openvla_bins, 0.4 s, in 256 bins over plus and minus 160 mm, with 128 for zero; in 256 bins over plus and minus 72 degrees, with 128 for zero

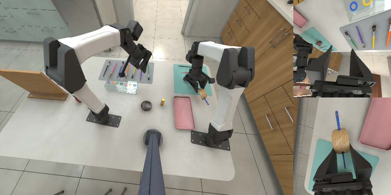R 326 -44 678, 18 78 60, -93 34 -16, 40. L -33 -163 651, 46 25 85, -68 -52 52, 56. Camera 628, 0 -49 -87

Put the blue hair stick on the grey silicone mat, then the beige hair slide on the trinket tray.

136 128 128 130 154 178 120 180 141 127 134 140 146 190
